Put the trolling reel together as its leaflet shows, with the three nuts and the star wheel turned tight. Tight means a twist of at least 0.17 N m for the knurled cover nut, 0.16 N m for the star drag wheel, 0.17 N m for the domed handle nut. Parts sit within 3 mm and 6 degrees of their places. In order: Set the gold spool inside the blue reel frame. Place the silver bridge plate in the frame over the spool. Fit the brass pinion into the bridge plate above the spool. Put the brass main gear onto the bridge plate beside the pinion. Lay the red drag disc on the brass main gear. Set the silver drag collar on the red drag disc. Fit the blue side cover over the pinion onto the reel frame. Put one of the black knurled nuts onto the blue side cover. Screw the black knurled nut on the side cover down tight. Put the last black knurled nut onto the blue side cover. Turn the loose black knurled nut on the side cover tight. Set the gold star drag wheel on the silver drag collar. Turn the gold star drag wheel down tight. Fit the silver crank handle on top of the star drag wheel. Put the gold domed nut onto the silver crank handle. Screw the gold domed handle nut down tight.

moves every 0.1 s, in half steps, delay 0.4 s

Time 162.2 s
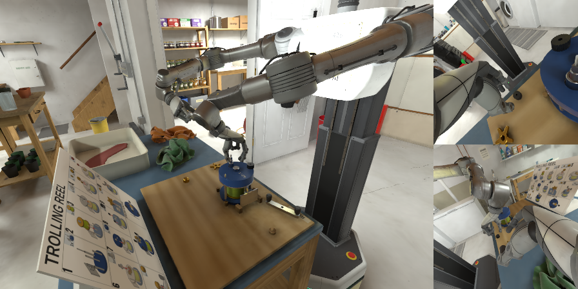C525 R479570475582557495494500400021t515524622i517577624m507547580r489543571e500513554 L518606436500600500406500467035t514475634i526424636m506424635r489457571e549517378

L503514499t501495500i500507499
Lt501496500i500505499m500505500
Lt501496500m500504500
Lt500498500i500501500m500501500
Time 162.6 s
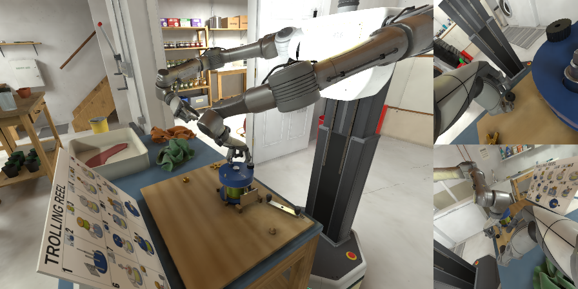C525 R479570475582557495494500400021t515524622i517577624m507547580r489543571e500513554 L521614435500600499406500467030t515473634i526427636m506425635r489457571e550522378

Lt500494498i499502499m500502499r500500499
Lt501489497i499504499m500504498r500500497
Lt501488496i499505498
Lt501488497i499506499m500505498r500500497
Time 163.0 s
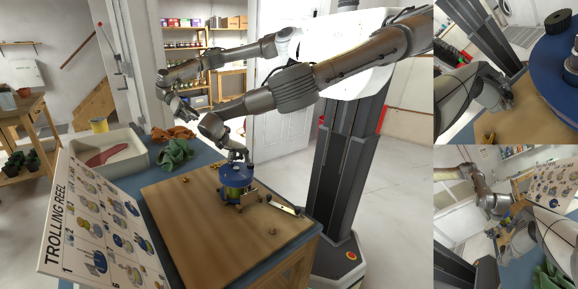C525 R479570475582557495494500400021t515524622i517577624m507547580r489543571e500513554 L521616435500600499406500467020t515469635i526433635m506432636r489457571e550523378

L504496500t501489497r500500497
L504484500t500490498m500506498r500500497
L503466499t500490497i499506498r500500497
L501438498t500489497r500499497
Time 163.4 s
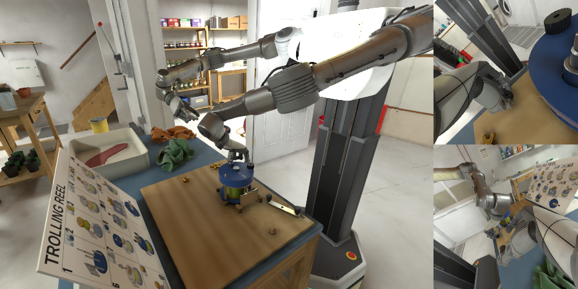C525 R479570475582557495494500400021t515524622i517577624m507547580r489543571e500513554 L521616434500600499406500467018t516467634i525433635m507432635r489457568e550523378

L503416499t500489497m500505498r500499497e493448483
L502406496t500489497r500499497e497442479
L501406494t500489497r500499498e498446481
L499426484501496498500t500489497e500456482
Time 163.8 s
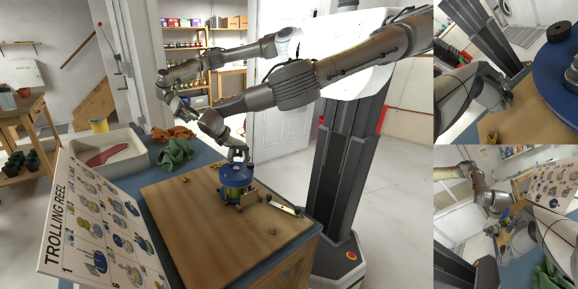C525 R479570475582557495494500400021t515524622i517577624m507547580r489543571e500513554 L521611434500600499406499467018t516467634i525434635m507433635r489456565e550521377

L495448478501488498500t500489497r500498499
L493464472501478498500t500489497
L493472465500468500500t500489497
L492474458500464500500t500489497
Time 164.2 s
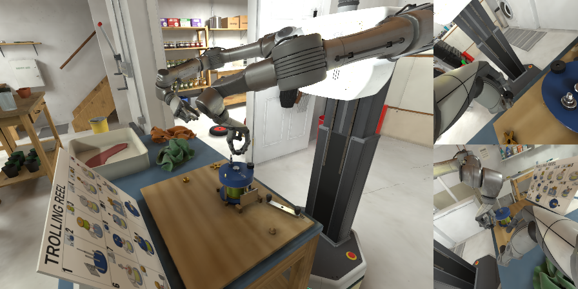C525 R479570475582557495494500400021t515524622i517577624m507547580r489543571e500513554 L520591434499600500406499467017t516467634i525434635m507433635r489455561e549508371

L489476454500464500500t500489497
L487476454500464500500t500489497e525482459
L488476452500464500500t500489497e526484460
L488476452500466500500t500489497e525484463
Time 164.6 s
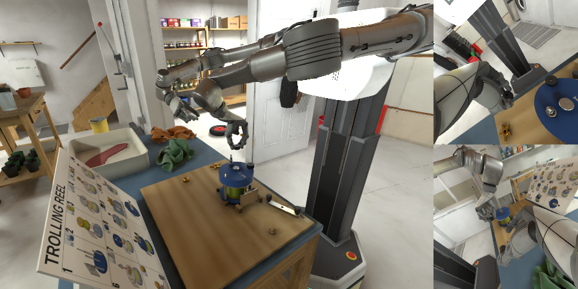C525 R479570475582557495494500400021t515524622i517577624m507547580r489543571e500513554 L518584427500600499414499449017t516467634i525434635m507433635r489453560e552502363

L488476452502466501500t500489497
L488476452502464501500t500489497
L486472451500464500500t500489497
L489478454500464500500t500489497
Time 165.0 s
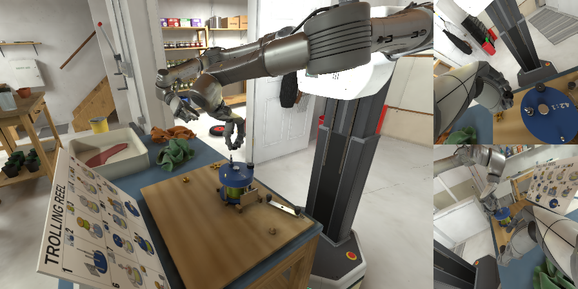C525 R479570475582557495494500400021t515524622i517577624m507547580r489543571e500512554 L515578417500600499431499428017t516467634i525434635m507433635r489453560e558498353

L490480457500466500500t500489497e527486473
L492486463500466500500t500489497e522484477
L493490468500466500500t500489497
L495494473500466500500t500489497
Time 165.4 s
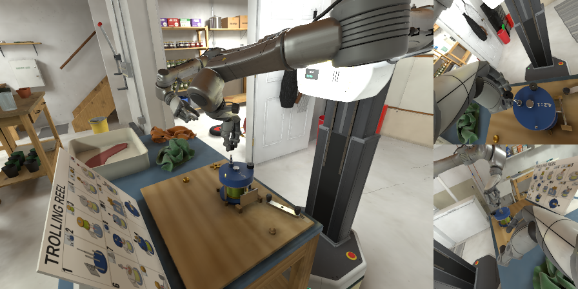C525 R479570475582557495494500400021t515524622i517577624m507547580r489543571e500513555 L511573406500600500453500412017t516467634i525434635m507433635r489453560e565495344

L494498475500466500500t500489497
L493508470501474503500t500489497
L493520468501486503500t500489497
L494544471500494500500t500489497e496528503
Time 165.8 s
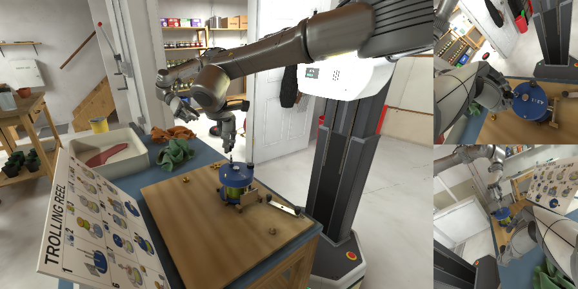C525 R479570475582557495494500400021t515524622i517577624m507547580r489543571e500513554 L509571399501600500478500403017t516467634i525434635m507433635r489453560e571491338

L495562478t500489497
L497556488t500489497
L503540495t500489497
L504518500t500489497
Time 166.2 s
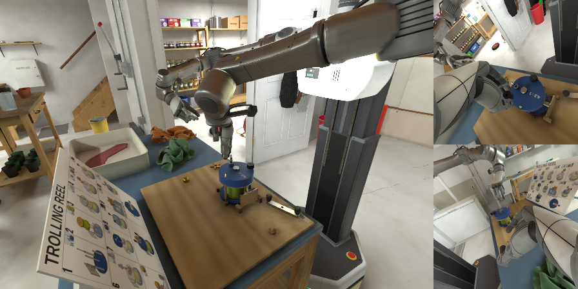C525 R479570475582557495494500400021t515524622i517577624m507547580r489543571e500513555 L507574392500600500494500400017t516467634i525434635m507433635r489453560e576492334

L504504500t500489497i500505499
Lt500489497
Lt500489497
Lt500489497
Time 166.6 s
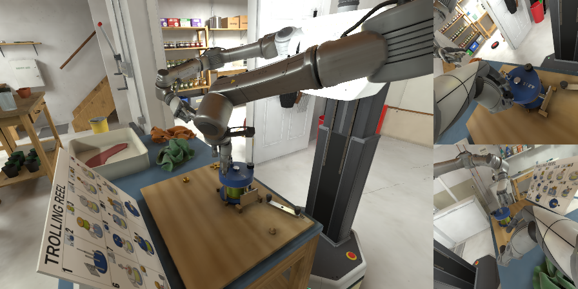C525 R479570475582557495494500400021t515524622i517577624m507547580r489543571e500513554 L506586390501600500494500400017t516467634i525434635m507433635r489453560e574499335

Lt500489497
Lt500489497
L503504499t500489497
L502510501501500498500t500489497
L502512501t500489497
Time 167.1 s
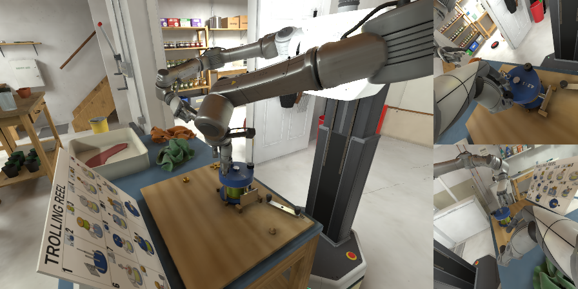C525 R479570475582557495494500400021t515524622i517577624m507547580r489543571e500513554 L506586390500600500494500400017t516467634i526434636m507433635r489453560e574500335

L502510501t500489497
L504510500t500489497
L504510500t500489497
Lt500489497
